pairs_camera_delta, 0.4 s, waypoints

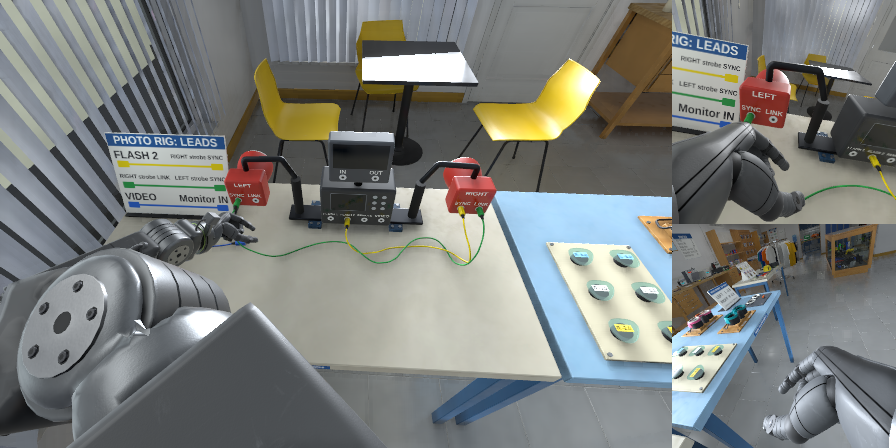R 476 413 312, 1 -17 99, 97 23 3, 16, tips 12 20 105, 13 60 105, 5 37 62, -8 33 56, -18 33 49. L -194 21 697, 72 32 61, 33 62 -71, 15, tips 12 -20 104, 12 -59 105, 6 -37 63, -8 -34 56, -18 -33 50. Base. Head 44 49. Camera 687, 0 -66 -75

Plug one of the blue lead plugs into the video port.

R: position x=+0 y=+0 z=+0 rotation rx=+0.0 ry=+0.0 rz=+0.1 grip=+1 thumb thumb_x=+0 thumb_y=+0 thumb_z=+0 index index_x=+0 index_y=+0 index_z=+0 middle middle_x=+0 middle_y=+0 middle_z=+0 ring ring_x=+0 ring_y=+0 ring_z=+0 little little_x=-1 little_y=+0 little_z=-1 | L: position x=-130 y=-9 z=+76 rotation rx=+5.1 ry=+2.4 rz=+6.9 grip=+1 thumb thumb_x=+0 thumb_y=+0 thumb_z=+0 index index_x=+0 index_y=+0 index_z=+0 middle middle_x=+0 middle_y=+0 middle_z=+0 ring ring_x=+0 ring_y=+0 ring_z=+0 little little_x=+0 little_y=+0 little_z=+0 | base forward=+0 left=+0 turn_left=+0.0
